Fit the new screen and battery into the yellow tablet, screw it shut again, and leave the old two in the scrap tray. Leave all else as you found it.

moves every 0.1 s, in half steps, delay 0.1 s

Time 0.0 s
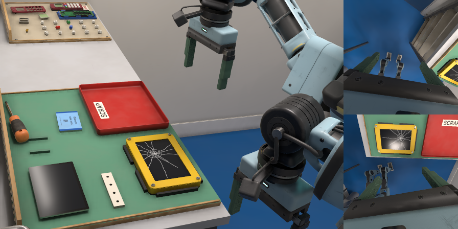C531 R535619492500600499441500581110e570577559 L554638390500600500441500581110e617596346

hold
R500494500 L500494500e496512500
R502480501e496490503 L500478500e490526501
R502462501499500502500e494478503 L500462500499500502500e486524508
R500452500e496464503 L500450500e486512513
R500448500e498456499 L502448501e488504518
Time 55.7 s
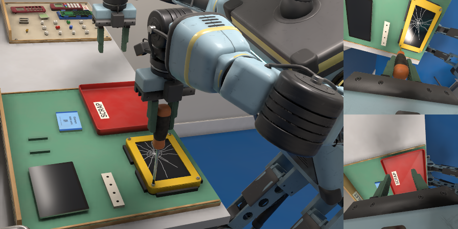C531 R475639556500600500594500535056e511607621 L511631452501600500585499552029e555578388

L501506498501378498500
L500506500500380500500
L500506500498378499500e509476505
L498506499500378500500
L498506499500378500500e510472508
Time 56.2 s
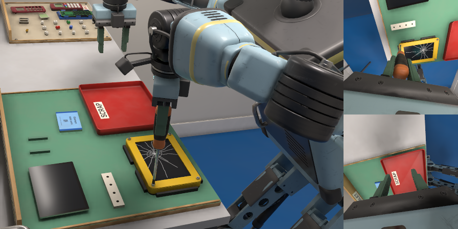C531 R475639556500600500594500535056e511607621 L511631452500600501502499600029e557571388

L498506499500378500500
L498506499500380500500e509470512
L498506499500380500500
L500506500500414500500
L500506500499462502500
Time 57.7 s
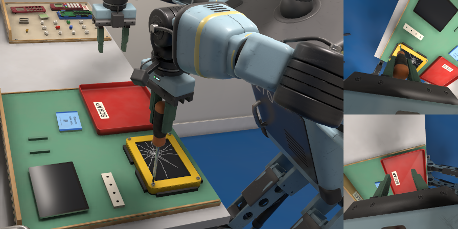C531 R475639556500600500594500535056e511607621 L511630451500600502446498584029e559568389

L500500500500620500500e489528494
L500500500502620501500
L500500500502620501500e493520496
L500500500500620500500
L502500501500620500500
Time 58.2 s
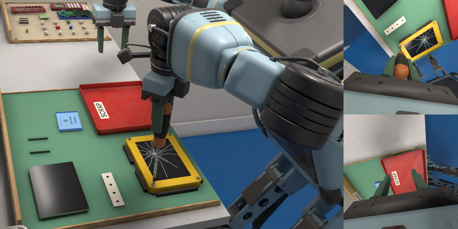C531 R475639556500600500594500535056e511607621 L511630452501600501552498585029e556575388

L502500501500620500500e492522498
L501500498502620501500
L500500500502620501500e494518499
L500500500502620501500
L500500500499622502500e493518501
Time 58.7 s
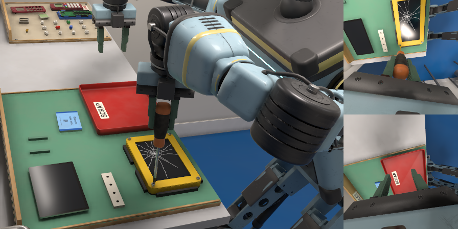C531 R475639556500600500594500535056e511607621 L512630452502600500600498491029e553581387

L500500500500620500500
L500498500502620501500e496518498
L500502500502618501500
L498500499502620501500e499512497
L498498499500620500500
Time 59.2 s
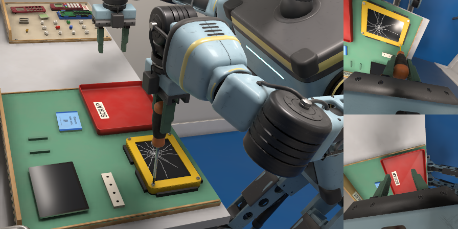C531 R475639556500600500594500535056e511607621 L511630451500600499534499406029e552587387

L500500500500610500500
L500502500500570500500
L500500500500526500500
hold
hold
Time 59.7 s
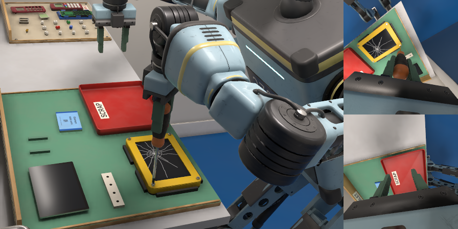C531 R475639556500600500594500535056e511607621 L511630451499600499460499409029e551590387

L500508500
L500514500500492500500
L502510501500450500500e504492497
L500506500500404500500e503484499
L500506500498382499500
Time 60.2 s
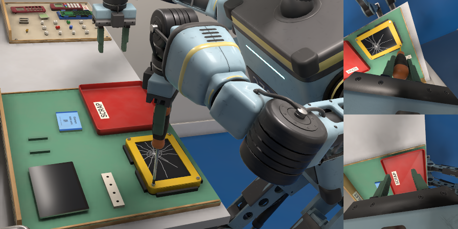C531 R475639556500600500594500535056e511607621 L512631452499600499473499404030e551590387

L499506497498374499500
L499504497498366499500e504482502
L499504497498366499500
L501504498498368499500e506476501
L501504498498370499500
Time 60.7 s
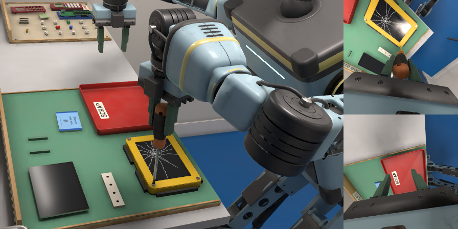C531 R475639556500600500594500535056e511607621 L512631452500600499572499430034e552586387

L501502498496372498500
L501502498496374498500e505478503
L499502497498372499500
L502502496499374497500e508476502
L501502498499374497500
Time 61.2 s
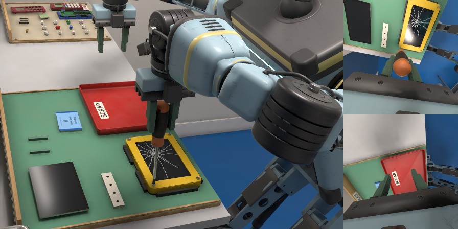C531 R475639556500600500594500535056e511607621 L511632452500600501589500546033e554581387

L500502500499374497500
L497500501499376497500e506476506
L497500501498376499500
L498500499498378499500e510468508
L500500500500406500500
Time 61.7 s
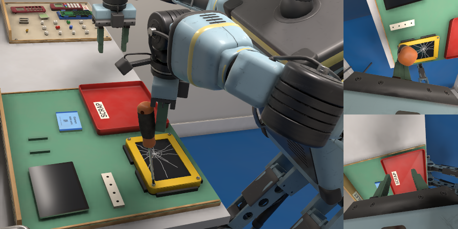C531 R475639556500600500594500535056e511607621 L511632452501600501495499600000e556574388

L500498500500454500500
L500500500
hold
L500500500500500500500
L503490499
L507478499
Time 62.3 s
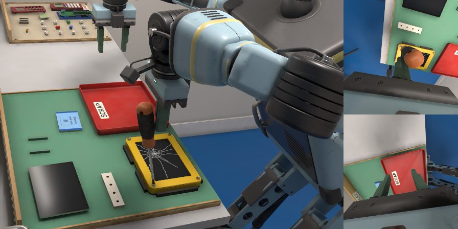C531 R475639556500600500594500535056e511607621 L511632452501600501464499593000e557571388

L507466499
L506458501
L502458501
L502466501
L500480500
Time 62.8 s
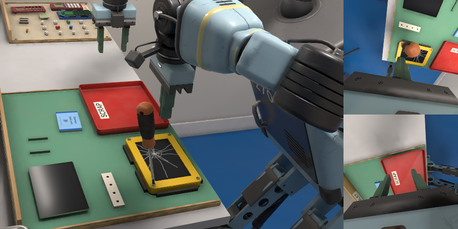C531 R475639556500600500594500535056e511607621 L513623452500600501464499593000e559568388

hold
hold
L497484501500500500540
L495466502500502500540
L487462502502514496540e497486514
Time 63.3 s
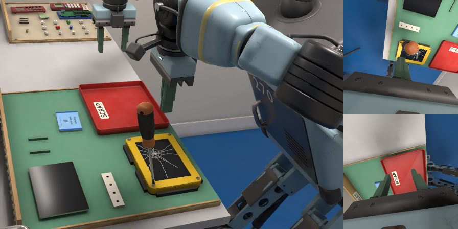C531 R475639556500600500594500535056e511607621 L513619452501600501464499593000e559567389

L481470501502530492540
L472482501504546489528
L468494501505560487500
L464502499506566485500
L466502500506564485500e459520537
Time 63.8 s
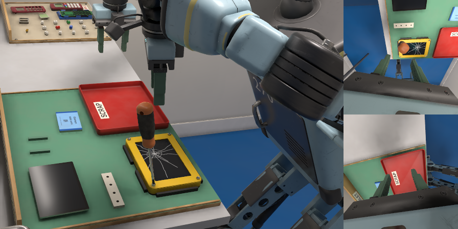C531 R475639556500600500594500535056e511607621 L507612452509600502496498600056e554568394

L470500502505560487500e466512538
L475500500503550490500e474504536
L485502499501530494500e488498523
L496500500501510498500
L500498500
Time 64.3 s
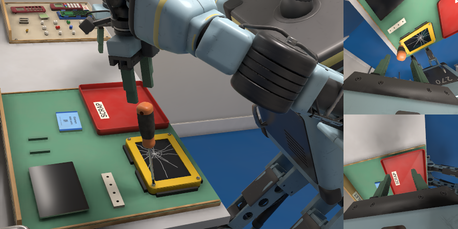C531 R475639556500600500594500535056e511607621 L500612452521598499542492591056e546571403

hold
L501504498
L504518500499498502500
L508532502497494501500
L512544502497494501500
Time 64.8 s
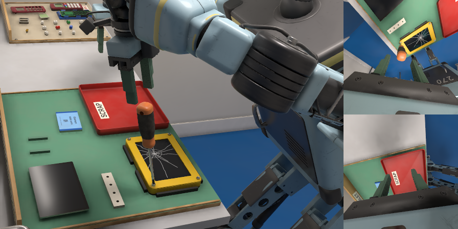C531 R475639556500600500594500535056e511607621 L500614452520598499542493591056e547571402

L513550500497496501500
L512554500
L512554500e501520485
L510546499e502514488
L507532499
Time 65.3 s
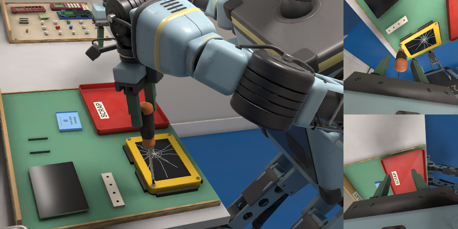C531 R475639556500600500594500535056e511607621 L503626452520598498539494592056e547577398

L504518500
hold
hold
hold
L498500499500500500460
L498500499500500500460
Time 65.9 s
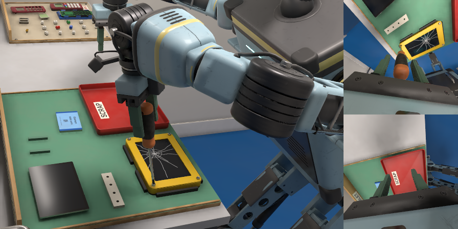C531 R475639556500600500594500535056e511607621 L504632452520598498539494592056e547578397

L500500500500500500460
L502500501500500500460
L500500500500500500470
hold
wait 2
L506498501502500505500
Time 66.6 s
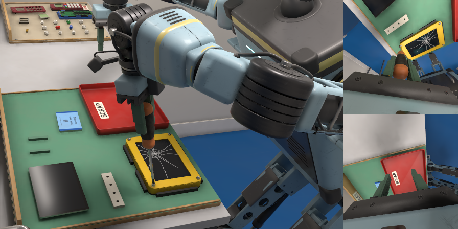C531 R475639556500600500594500535056e512607621 L504632452520598498539494592029e547578397

L513498500501500510500
L519496499501500514500
L522496498502500517500
L522498498502500517500
L522498498502500517500
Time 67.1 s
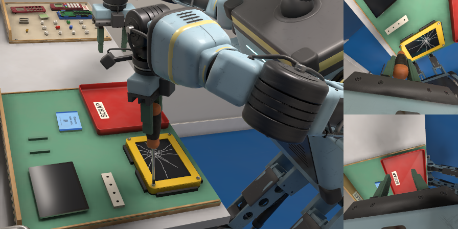C531 R475639556500600500594500535056e512607621 L508631452510600498539498592029e551577392

L514498499502500513500
L509498500
L503494499501498503500
L502490501
L500488500
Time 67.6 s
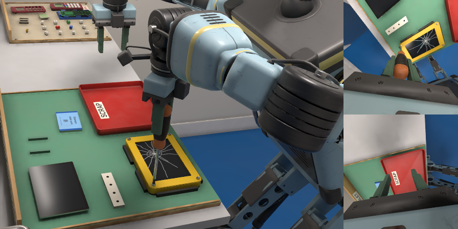C531 R475639556500600500594500535056e512607621 L511631451500600500539500592029e555576387

L500488500500508500500
L499492502500544500500e499500502
L499496502500582500500e495510502
L498498504500598500500
L497498505500602500500e490518501
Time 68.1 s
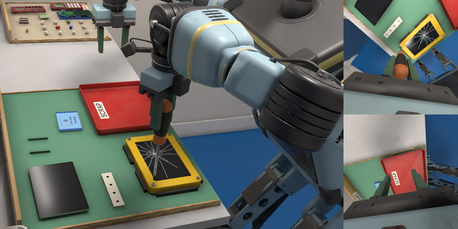C531 R475639556500600500594500535056e511607621 L511628452500600500566500575029e555576387

L498500508500602500500
L497500510500602500500
L497500510500604500500e488518505
L497498510502602501500e491514504
L497498510502602501500e490514506
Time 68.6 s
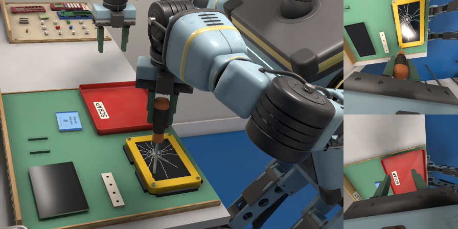C531 R475639556500600500594500535056e511607621 L511628454500600500599500490029e552582389

L498500508500602500500e489514508
L496500507500602500500e490516506
L497498505502602501500e493512505
L499500506502602501500
L500500504500596500500
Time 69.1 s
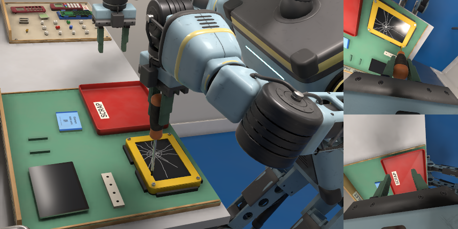C531 R475639556500600500594500535056e511607621 L510628456500600500549500413029e550586390

L499500502500562500500
hold
hold
L501498498500500500500
hold
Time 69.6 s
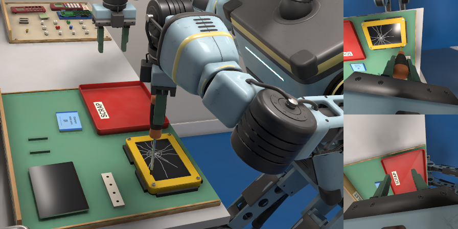C531 R475639556500600500594500535056e511608621 L510628456500600500504500400029e548588391

L501500498
L506504485
L513508473502500501500
L511508476e520502477
L505508487
L502512496
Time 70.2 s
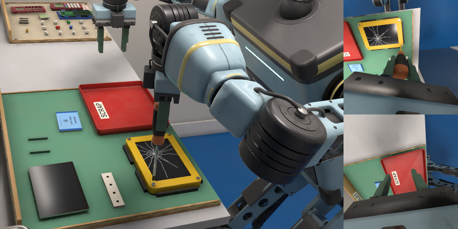C531 R475639556500600500594500535056e511607621 L511629452500600501504501400029e552589387

L502516501500492500500
L500510500500450500500
L500508500498406499500
L500506500498384499500e504482502
L500506500498380499500
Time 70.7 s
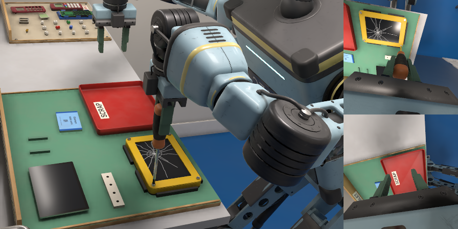C531 R475639556500600500594500535056e511607621 L512631452499600501539501408029e552589386

L500506500498378499500e504482500
L500506500498378499500
L500506500498378499500e502480505
L500504500499378497500
L498504499500372500500e505478503
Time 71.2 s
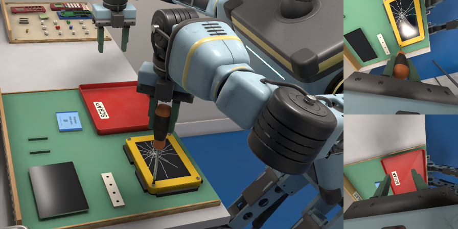C531 R475639556500600500594500535056e511607621 L512631452499600499600501492030e553584387

L498504499500368500500
L498504499500370500500
L498502499500370500500e508476502
L498502499500370500500
L498502499500372500500
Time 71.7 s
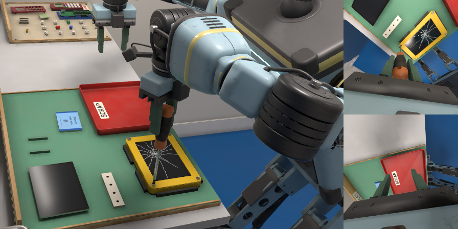C531 R475639556500600500594500535056e511607621 L512631452500600499551501586034e554578387

L498502499498374499500e506476506
L499502497498374499500
L501500498498374499500e511470506
L501500498500374500500
L500498500500382500500
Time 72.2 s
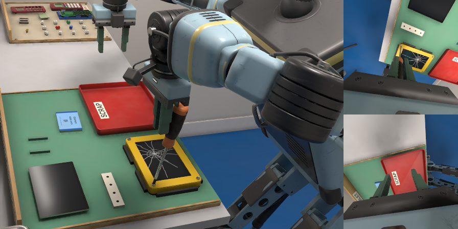C531 R475639556500600500594500535056e511607621 L512632451501600499443501582006e556572389

L500500500500430500500
hold
hold
L496488498
L495476497
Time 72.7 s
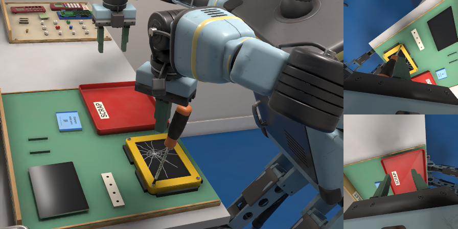C531 R475639556500600500594500535056e511607621 L512632451501600500409501541000e558569389

L495466497
L496460498
L496462498
L496470498
L498484499
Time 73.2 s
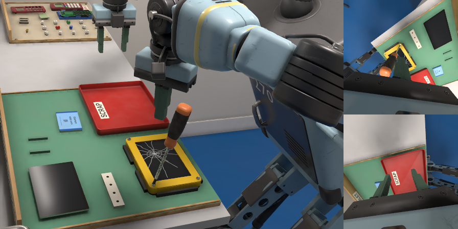C531 R475639556500600500594500535056e511607621 L510623451501600500409500541000e559567390

L500494500
hold
hold
L504482502500500500540
L509464505499500502540
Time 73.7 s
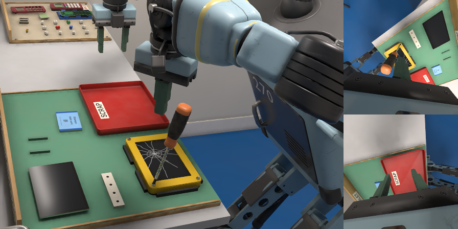C531 R475639556500600500594500535056e511607621 L510621450501600500409501541000e559566390

L521462511495502509540
L536474517491504516535
L546486520490504522500e520486493
L548494521489504524500e512498491
L544500519490506522500e503504495
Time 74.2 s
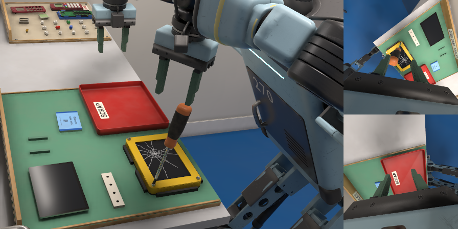C531 R475639556500600500594500535056e511607621 L518613454490599495410493543056e563561390

L534500516490504518500e503496499
L520500509494502511500
hold
hold
hold
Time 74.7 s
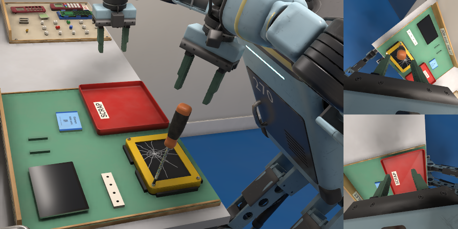C531 R475639556500600500594500535056e511607621 L525613457476596490413483547056e564560389

hold
L496516498501498498500
L489532494501496498500
L486544492503496499500
L485550494503496499500
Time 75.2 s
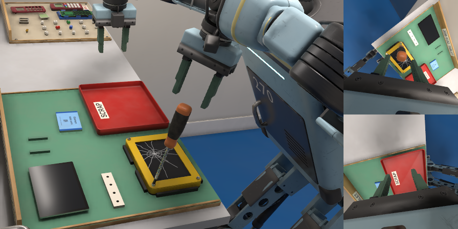C531 R475639556500600500594500535056e511607621 L524615457477597490412484546056e563562389

L486554492
L488554493
L491544495
L492532498
L496518498
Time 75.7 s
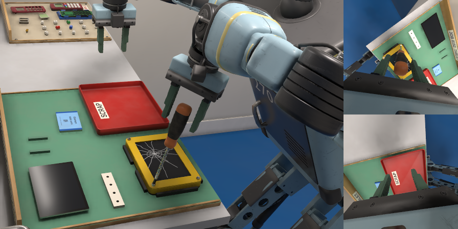C531 R475639556500600500594500535056e511607621 L520630455478597491411484543056e559569387

hold
L500500500
hold
L500500500500500500460
L500500500500500500460
L500500500500500500460
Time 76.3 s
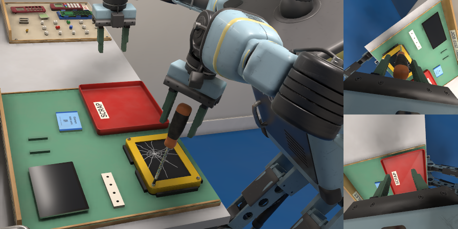C531 R475639556500600500594500535056e511607621 L520632455477597491411484543050e559570387

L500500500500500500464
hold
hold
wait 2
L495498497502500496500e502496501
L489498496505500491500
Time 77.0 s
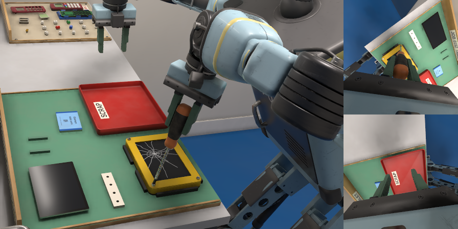C531 R475639556500600500594500535056e511607621 L520632454478597491411484544029e559571387

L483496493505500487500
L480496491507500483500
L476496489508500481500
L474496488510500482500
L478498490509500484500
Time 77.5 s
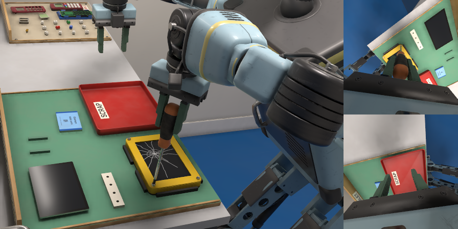C531 R475639556500600500594500535056e511607621 L514631452492600497410494543030e558573387

L483500493505500487500
L492500498
hold
hold
hold
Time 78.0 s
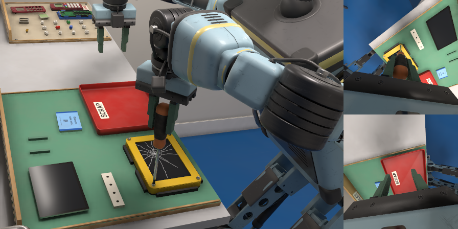C531 R475639556500600500594500535056e511607621 L512631451500600500410500543029e556575387

L498500499500482500500
L500500500500468500500
L500500500500476500500
hold
hold
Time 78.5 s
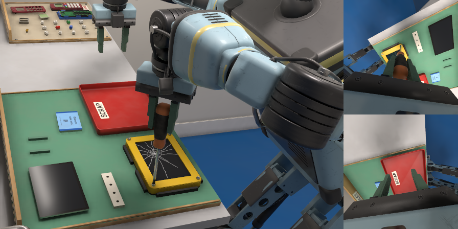C531 R475639556500600500594500535056e511607621 L512631451500600500404500528029e556575387

L500500500500482500500
L500500500500468500500e504490502
L500500500500472500500
L500500500498482499500
hold
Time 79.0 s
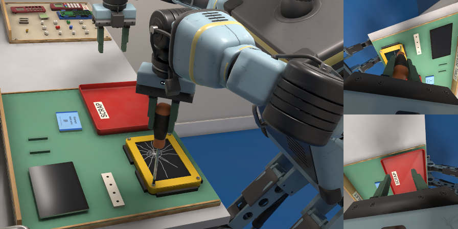C531 R475639556500600500594500535056e511607621 L512631451500600500401500515029e556574388

L499500497500494500500
hold
L501500498500498500500
L500500500500512500500
L500498500498526499500
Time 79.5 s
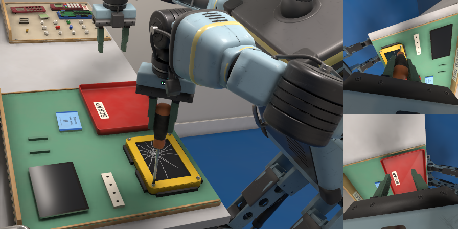C531 R475639556500600500594500535056e511607621 L512631451500600501401500514029e557574387

L500492500498526499500
L500488500500524500500
L500490500500552500500e500500500
L499494502500586500500e496510500
L497496505500602500500
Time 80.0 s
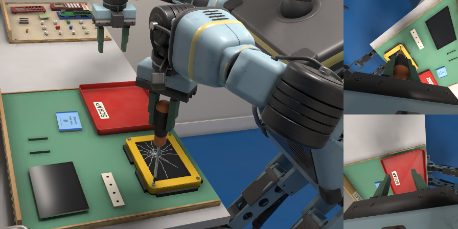C531 R475639556500600500594500535056e511607621 L512629451500600500414500551029e556575388

L497496505502604501500
L496494507502606501500e490518501
L496496507500606500500e490510506
L496498511500606500500e486514508
L496498511500606500500e488518505
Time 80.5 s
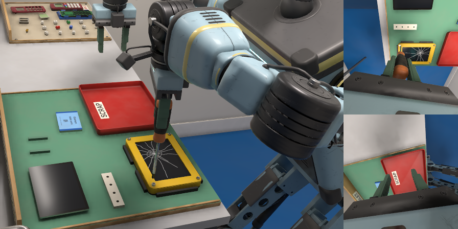C531 R475639556500600500594500535056e511607621 L511628453500600500495500600029e553579388

L497498510502606501500e490514506
L498500508500606500500
L498500508500604500500
L498500508500606500500
L499500506502606501500e494512503
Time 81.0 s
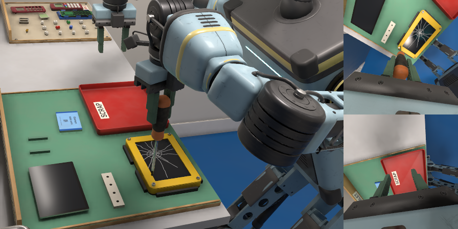C531 R475639556500600500594500535056e511607621 L510628456500600500581500559029e550584390

L500500504502598501500
L499500502500562500500
L499500502500522500500
hold
L500498500500500500500
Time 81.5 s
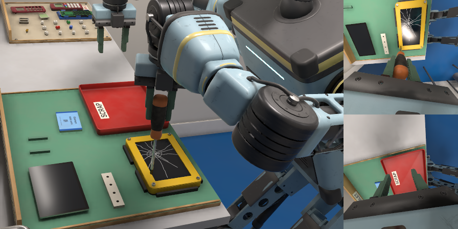C531 R475639556500600500594500535056e511607621 L510628456500600500600500506029e549587391

hold
L502500496
L506504485
L512508474497500501500
L510508478
L504506489
